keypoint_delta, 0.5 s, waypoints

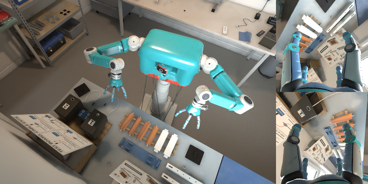R -136 976 580, -10 87 -49, 98 0 -19, 126, tips 0 -73 123, 72 0 123, 0 72 123, -72 0 123. L 317 983 401, -26 87 -41, 84 -1 -55, 126, tips 0 73 123, 73 0 123, 0 -73 123, -73 0 123. Base. Camera 1337, 1 85 53, 100 -2 0

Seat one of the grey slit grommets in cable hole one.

R501500500t500500500i500500500m500500500r500500500 L501500500i500500500 B568502430
